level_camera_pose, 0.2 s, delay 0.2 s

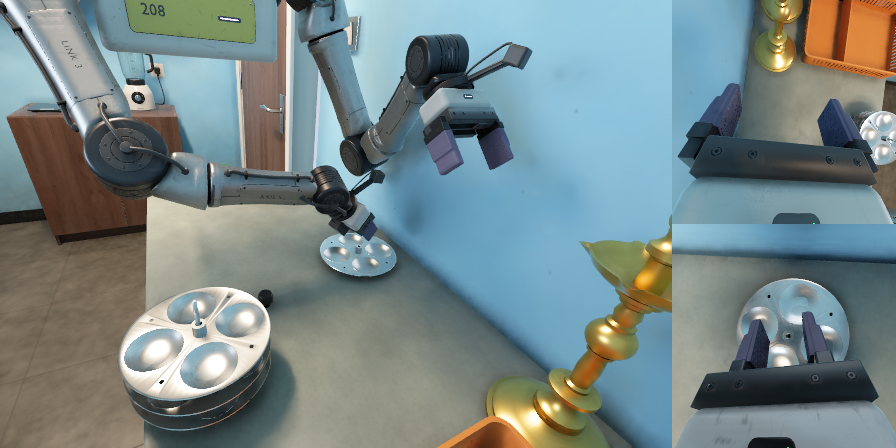R 95 365 658, 53 71 47, 66 0 -75, 42. L 215 122 449, 33 70 -64, -89 0 -46, 94. Camera 448, 4 48 88, 100 -9 0
R524591414553571547566500425042 L554530362533570436411500454094

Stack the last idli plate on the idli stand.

R524601415553571547567500425042 L554531362
